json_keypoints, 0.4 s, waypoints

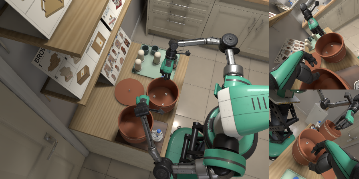R 394 -313 185, -1 0 -100, 1 100 0, 32, tips 15 24 124, 23 71 125, 6 71 125, -10 40 66, -21 39 60. L 475 -28 249, 1 0 -100, -18 98 0, 26, tips 15 -26 125, 24 -67 126, 6 -68 126, -10 -41 65, -22 -39 60. Base. Camera 382 484 1556, 13 -42 -90, -96 -29 0
{"right": {"points": [395.6, -313.0, 305.4, 393.9, -339.2, 185.6, 394.4, -287.7, 185.3], "thumb": [14.9, 24.5, 124.3], "index": [23.4, 71.2, 125.4], "middle": [6.4, 70.9, 125.2], "ring": [-9.8, 40.2, 65.9], "little": [-21.0, 39.5, 59.6]}, "left": {"points": [474.1, -27.3, 369.4, 470.6, -4.8, 249.3, 478.8, -50.6, 249.5], "thumb": [14.8, -26.1, 124.6], "index": [24.1, -67.5, 125.5], "middle": [6.3, -67.7, 125.6], "ring": [-10.1, -41.3, 64.9], "little": [-21.5, -39.0, 59.7]}, "base": [0.0, 0.0, 0.000]}

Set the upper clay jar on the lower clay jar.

{"right": {"points": [395.7, -313.3, 308.4, 394.1, -336.9, 188.5, 394.6, -290.6, 188.3], "thumb": [14.9, 24.8, 124.3], "index": [23.6, 67.8, 125.4], "middle": [6.4, 67.7, 125.1], "ring": [-9.8, 40.2, 66.9], "little": [-21.1, 38.5, 59.6]}, "left": {"points": [408.7, -88.4, 342.9, 407.1, -66.7, 222.7, 410.1, -113.0, 223.2], "thumb": [15.2, -26.5, 124.8], "index": [24.2, -67.0, 125.5], "middle": [6.3, -67.7, 124.9], "ring": [-10.1, -40.3, 65.6], "little": [-21.2, -39.0, 59.7]}, "base": [0.0, -0.1, 0.000]}
